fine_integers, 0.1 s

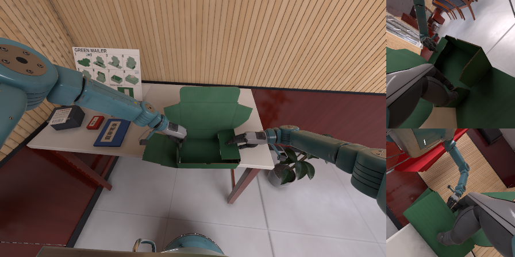R 505 -153 844, 11 69 -72, -16 73 67, 39, tips 15 10 124, 15 83 125, 6 45 73. L 523 86 837, 23 0 -97, -2 100 0, 0, tips 17 -41 123, 18 -53 124, 7 -45 62. Base. Head 3 49. Camera 145 4 1358, 66 3 -75, 5 -100 0
50530,-15334,84369,-1674,27689,10964,3916,1516,1020,12424,1474,8330,12528,618,4543,7270,52256,8617,83720,-339,29088,24,0,1712,-4058,12263,1788,-5270,12370,666,-4457,6246,0,0,0,495,8514

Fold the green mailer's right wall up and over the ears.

50550,-15967,83137,-1503,27970,10634,3621,1514,1143,12426,1473,8186,12527,621,4397,7372,52443,8589,83521,-339,29108,41,0,2061,-5770,11555,2009,-3463,11472,663,-4462,6242,7,1,0,494,8503
